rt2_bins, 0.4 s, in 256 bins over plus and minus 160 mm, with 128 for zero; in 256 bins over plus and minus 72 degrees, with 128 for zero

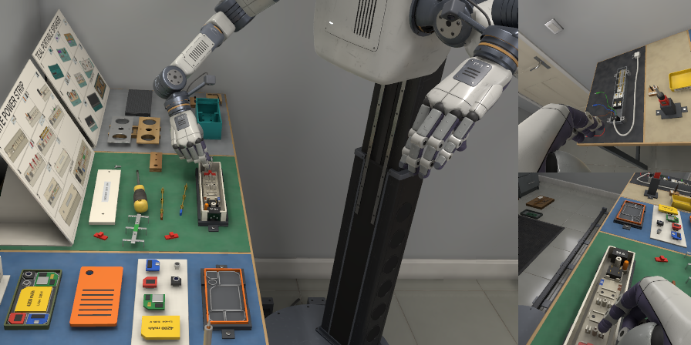R 290 -271 62, -39 24 -89, 56 83 -2, 10, tips 16 30 124, 15 66 125, 6 44 71, -10 40 63, -22 39 57. L 428 455 466, 0 0 -100, -100 0 0, 96, tips 15 12 123, 21 -106 124, 4 -106 125, -13 -107 122, -28 -104 102. Base. Camera 1131 881 846, -58 -65 -49, -78 62 10

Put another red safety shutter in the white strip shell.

0 134 124 130 128 128 128 227 128 127 128 128 129 128 128 128 130 128 128 130 129 128 130 128 128 128 128 128 128 0 128 128 128 128 128 128 128 128 128 128 128 128 128 128 128 128 128 128
